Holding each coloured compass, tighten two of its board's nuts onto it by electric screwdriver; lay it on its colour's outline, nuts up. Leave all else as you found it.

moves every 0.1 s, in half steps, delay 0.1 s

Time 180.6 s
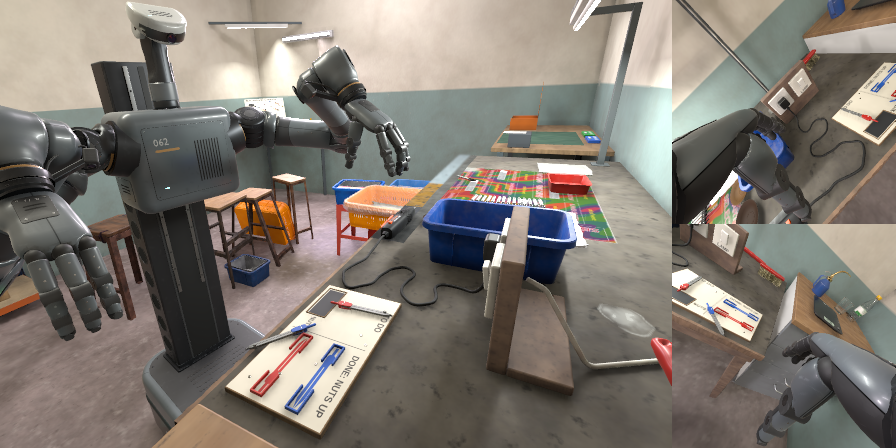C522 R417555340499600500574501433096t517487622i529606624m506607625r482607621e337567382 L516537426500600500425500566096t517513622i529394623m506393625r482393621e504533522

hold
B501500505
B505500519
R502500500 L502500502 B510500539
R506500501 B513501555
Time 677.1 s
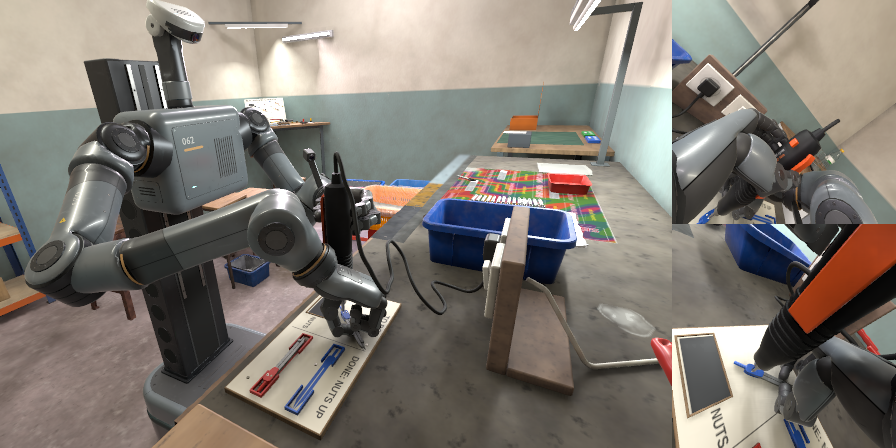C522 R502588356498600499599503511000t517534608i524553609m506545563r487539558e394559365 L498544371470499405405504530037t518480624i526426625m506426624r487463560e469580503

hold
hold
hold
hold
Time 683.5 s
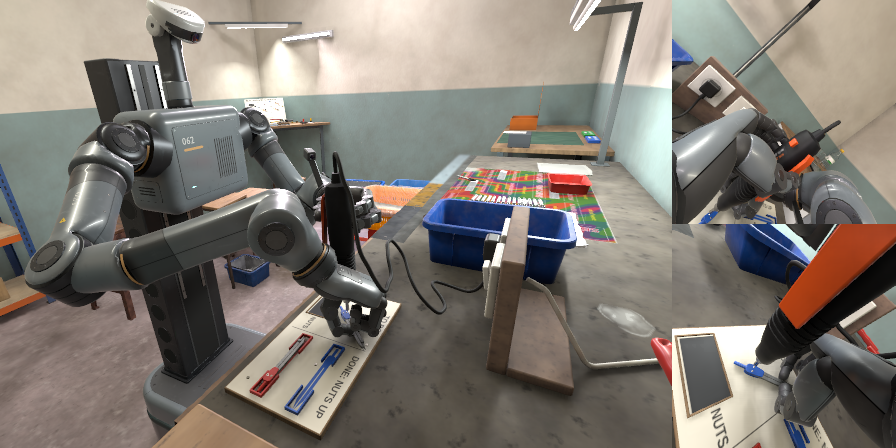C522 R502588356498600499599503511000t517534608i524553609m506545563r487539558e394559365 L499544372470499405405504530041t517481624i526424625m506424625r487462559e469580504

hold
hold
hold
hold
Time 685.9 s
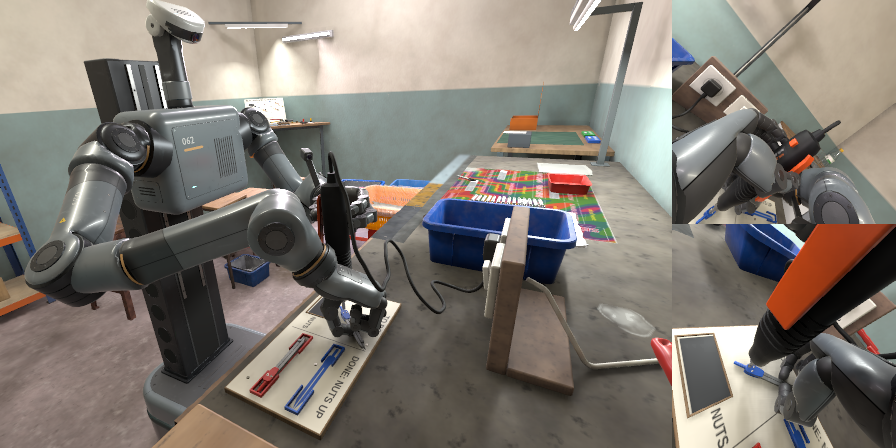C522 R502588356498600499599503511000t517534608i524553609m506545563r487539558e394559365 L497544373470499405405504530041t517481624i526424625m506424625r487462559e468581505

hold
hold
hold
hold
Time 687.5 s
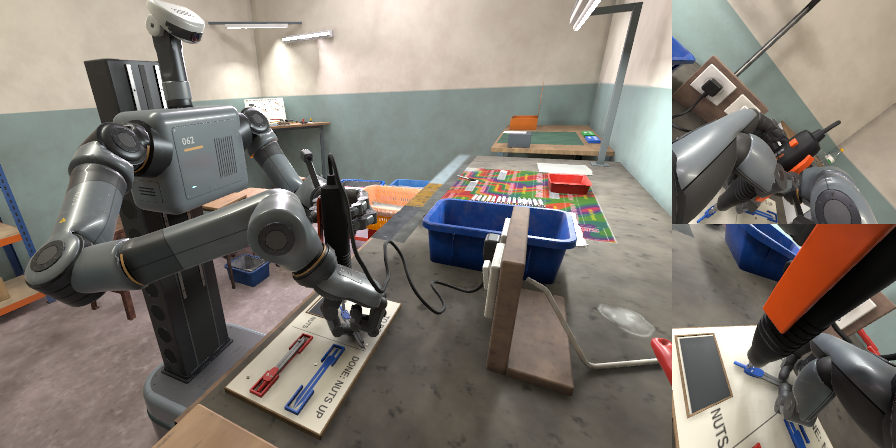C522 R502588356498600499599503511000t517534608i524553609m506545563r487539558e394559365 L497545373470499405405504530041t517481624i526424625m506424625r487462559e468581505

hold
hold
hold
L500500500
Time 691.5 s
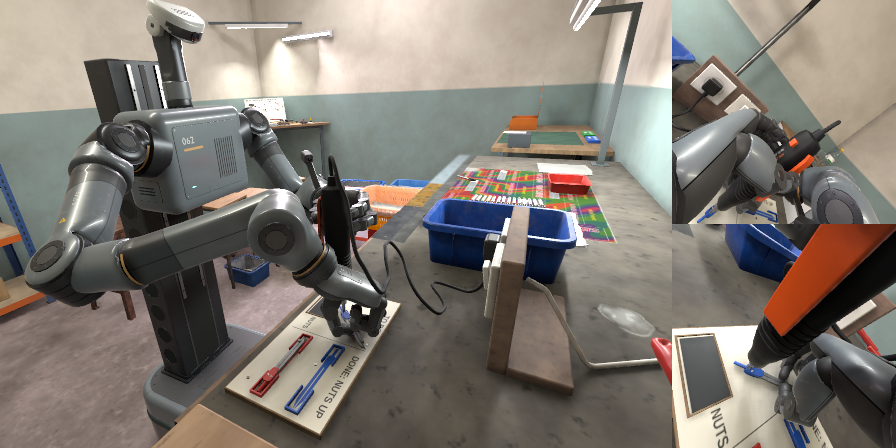C522 R502588356498600499599503511000t517534608i524553609m506545563r487539558e394559365 L497545373470499405405504530041t517481624i526424625m506424625r487462559e468581505

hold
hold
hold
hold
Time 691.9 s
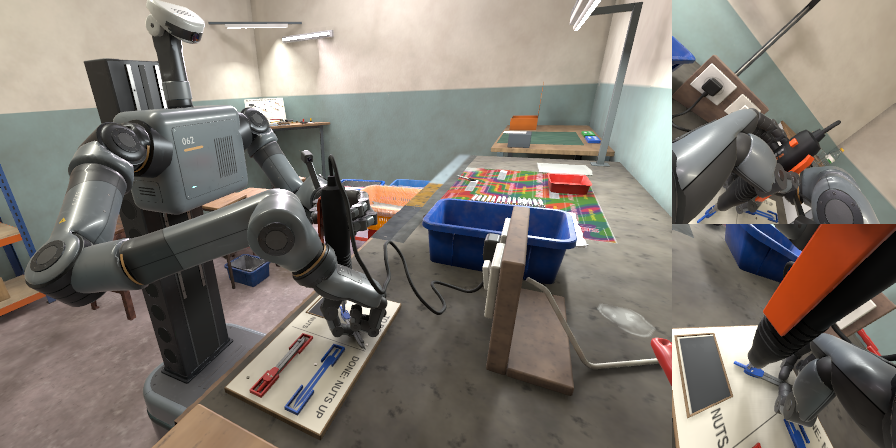C522 R502588356498600499599503511000t517534608i524553609m506545563r487539558e394559365 L497545373470499405405504530041t517481624i526424625m506424625r487462559e468581505

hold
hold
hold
L498496502
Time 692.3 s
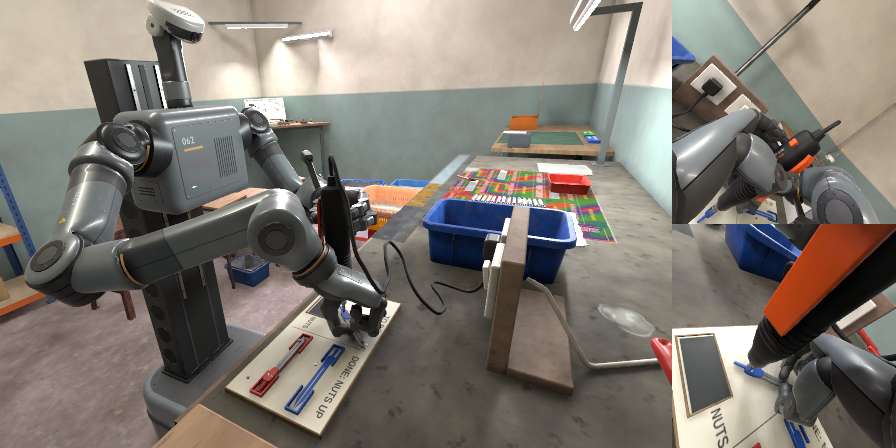C522 R502588356498600499599503511000t517534608i524553609m506545563r487539558e394559365 L497545373470499405405504530041t517481624i526424625m506424625r487462559e468581505

L498494502
L500492500
L500492500
L498494498
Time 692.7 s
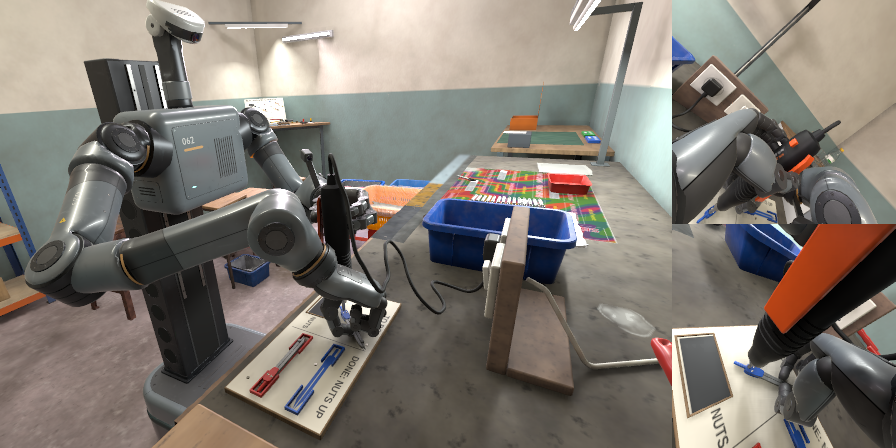C522 R502588356498600499599503511000t517534608i524553609m506545563r487539558e394559365 L497544373470499405405504530041t517481624i526424625m506424625r487462559e468581505

L496494496
L497496494
L499498494
hold
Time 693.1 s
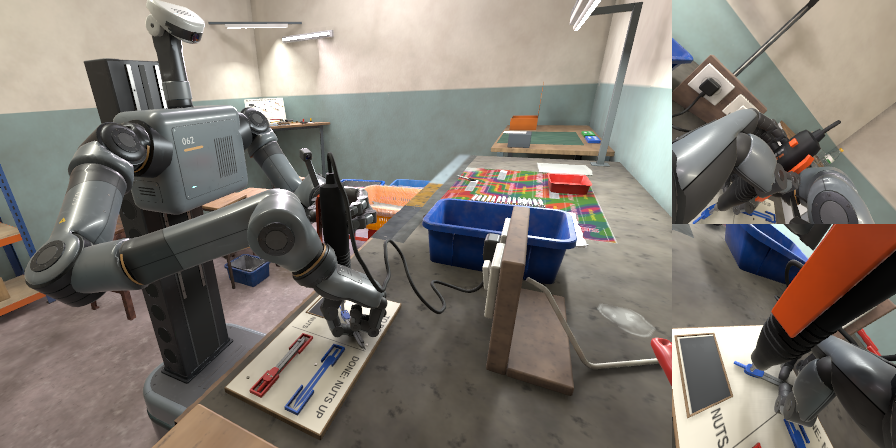C522 R502588356498600499599502511000t517534608i524553609m506545563r487539558e394559365 L497544372470499405405504530041t517481624i526424625m506424625r487462559e468581504

hold
hold
hold
hold
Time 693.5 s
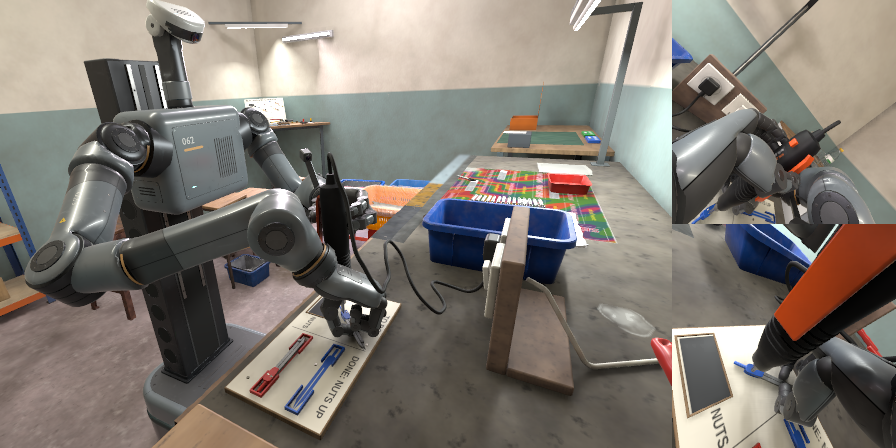C522 R502588356498600499599503511000t517534608i524553609m506545563r487539558e394559365 L497544371470499405405504530041t517481624i526424625m506424625r487462559e468581504

hold
hold
hold
hold
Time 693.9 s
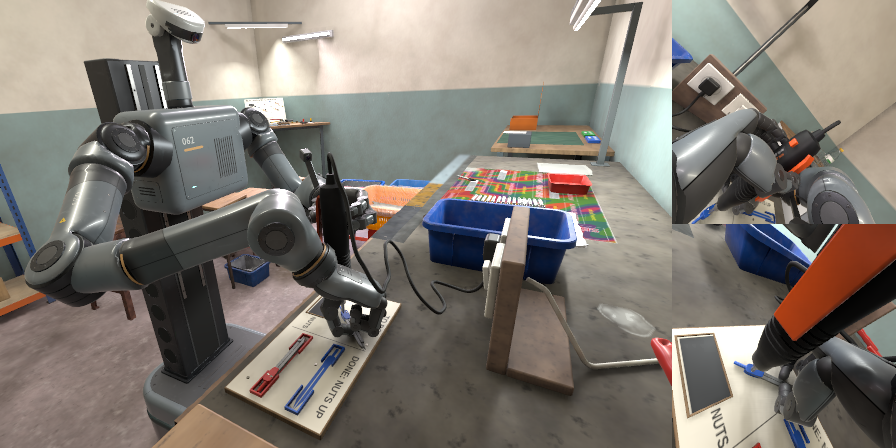C522 R502588356498600499599503511000t517534608i524553609m506545563r487539558e394559365 L497544371470499405405504530041t517481624i526424625m506424625r487462559e468581504

hold
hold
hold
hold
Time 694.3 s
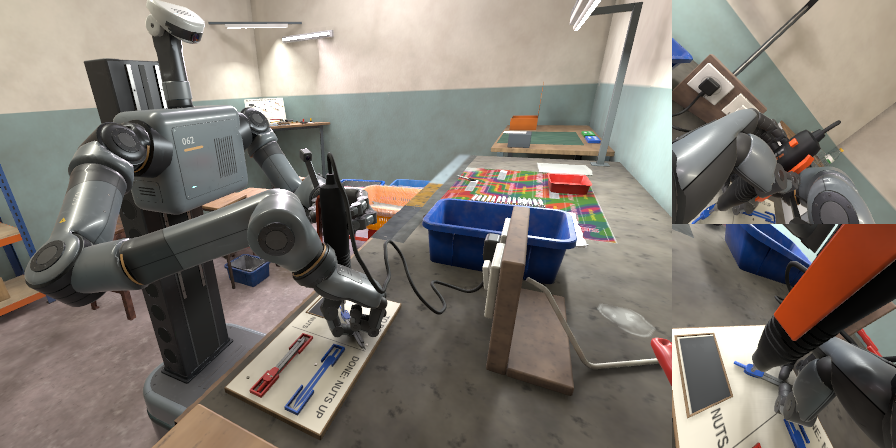C522 R502588356498600499599503511000t517534608i524553609m506545563r487539558e394559365 L497544372470499405405504530041t517481624i526424625m506424625r487462559e468581504

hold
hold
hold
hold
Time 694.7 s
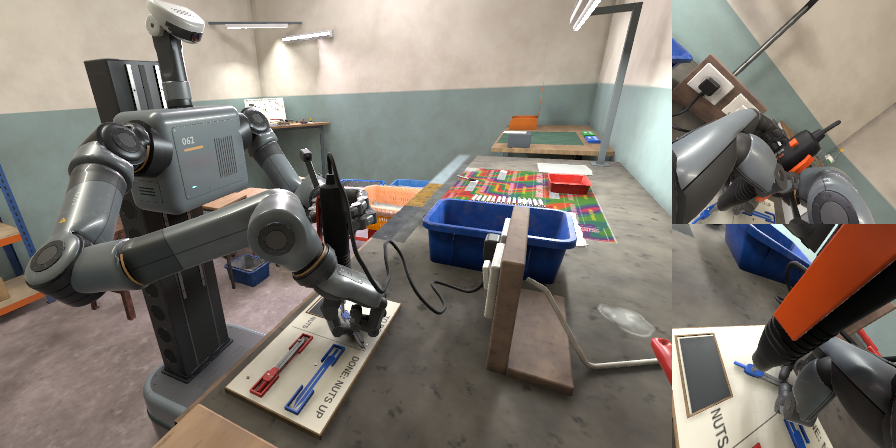C522 R502588356498600499599503511000t517534608i524553609m506545563r487539558e394559365 L497544372470499405405504530041t517481624i526424625m506424625r487462559e468581504

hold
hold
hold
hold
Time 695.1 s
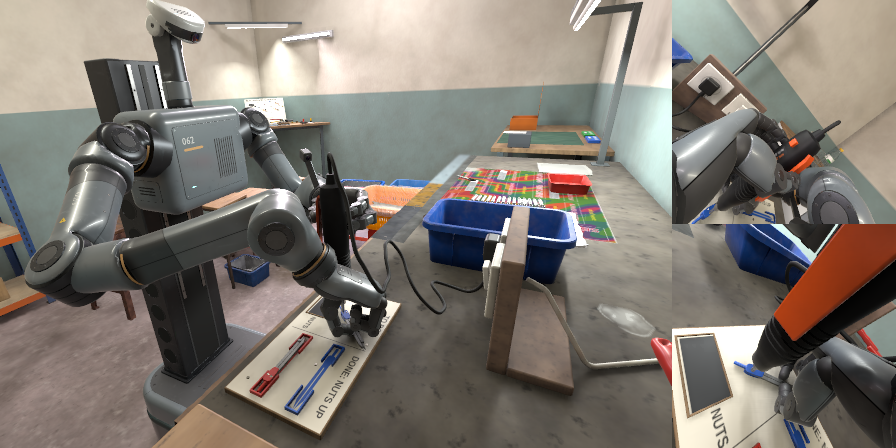C522 R502588356498600499599503511000t517534608i524553609m506545563r487539558e394559365 L497544372470499405405504530041t517481624i526424625m506424625r487462559e468581504

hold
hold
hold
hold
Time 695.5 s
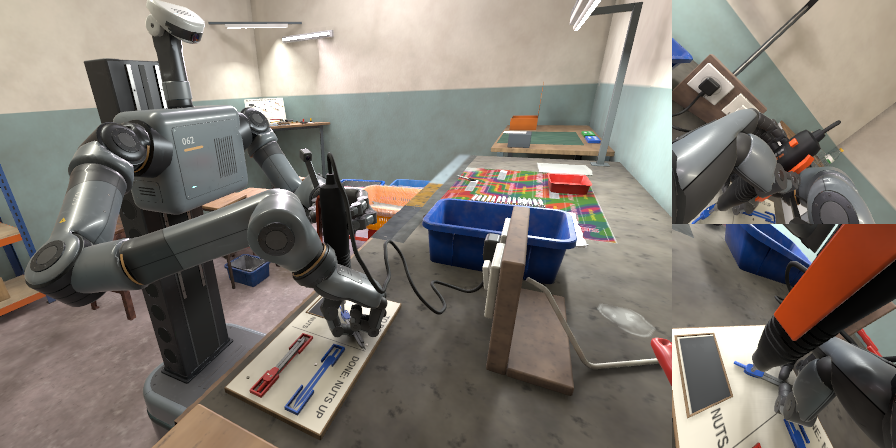C522 R502588356498600499599503511000t517534608i524553609m506545563r487539558e394559365 L497544371470499405405504530041t517481624i526424625m506424625r487462559e468581504

L500498500
hold
L498498500
L498498500
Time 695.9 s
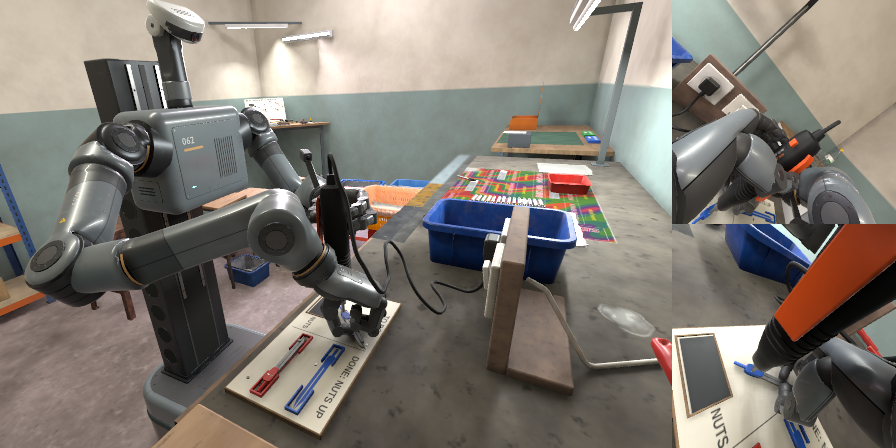C522 R502588356498600499599503511000t517534608i524553609m506545563r487539558e394559365 L497544371470499405405504530041t517481624i526424625m506424625r487462559e468581504

hold
hold
L500500502
hold
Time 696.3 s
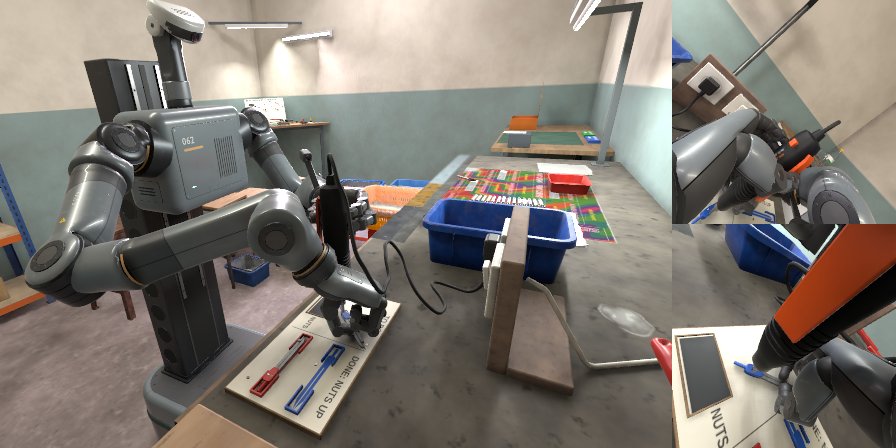C522 R502588356498600499599503511000t517534608i524553609m506545563r487539558e394559365 L497545371470499405405504530041t517481624i526424625m506424625r487462559e467581503

hold
hold
hold
L500498500
